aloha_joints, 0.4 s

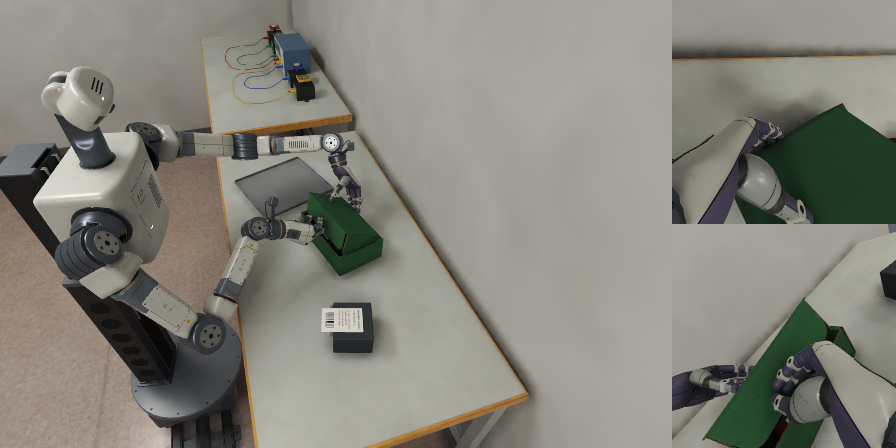R joints 30 10 -55 106 -15 -63 134, 576 94 936, 50 80 -33, 80 -58 -18, 5, tips 15 36 124, 23 54 124, 6 58 125, -10 40 66, -22 39 60. L joints 62 30 -45 55 83 -76 43, 684 178 920, -34 -74 -58, -83 -6 56, 96, tips 16 10 124, 21 -104 125, 4 -105 125, -13 -105 121, -27 -101 104. Torso joints 683. Base. Camera 538 -845 1807, 8 72 -69, 99 -11 0
[1.079, 0.517, -0.792, 0.953, 1.455, -1.334, 0.744, 1.00, 0.016, 0.010, 0.124, 0.021, -0.104, 0.125, 0.004, -0.105, 0.125, -0.013, -0.105, 0.121, -0.027, -0.101, 0.104, 0.520, 0.180, -0.965, 1.854, -0.270, -1.094, 2.344, 0.05, 0.015, 0.036, 0.124, 0.023, 0.054, 0.124, 0.006, 0.058, 0.125, -0.010, 0.040, 0.066, -0.022, 0.039, 0.060, 0.683, 0.000, 0.000, 0.000]

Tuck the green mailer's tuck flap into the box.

[1.077, 0.516, -0.791, 0.950, 1.456, -1.333, 0.736, 1.00, 0.015, 0.010, 0.124, 0.021, -0.104, 0.125, 0.004, -0.103, 0.125, -0.012, -0.105, 0.121, -0.028, -0.103, 0.104, 0.522, 0.177, -0.965, 1.844, -0.275, -1.086, 2.346, 0.09, 0.015, 0.036, 0.124, 0.024, 0.062, 0.126, 0.006, 0.059, 0.126, -0.010, 0.040, 0.066, -0.021, 0.039, 0.060, 0.683, 0.000, 0.000, 0.000]
